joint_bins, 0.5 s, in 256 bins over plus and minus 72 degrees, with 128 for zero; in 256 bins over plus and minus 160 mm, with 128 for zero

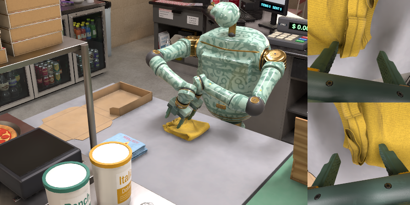R joints 102 12 -107 88 133 -122 -58, 474 -107 904, -7 -42 -90, 7 90 -43, 71. L joints 75 9 -82 110 92 -92 121, 359 -111 901, 2 -42 -91, -7 -91 42, 71. Torso joints 290. Base. Camera 1885 805 1810, -73 -53 -43, -58 81 -1

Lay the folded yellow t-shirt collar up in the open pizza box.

130 135 129 134 128 128 127 164 132 121 127 123 131 126 131 164 128 128 128 128
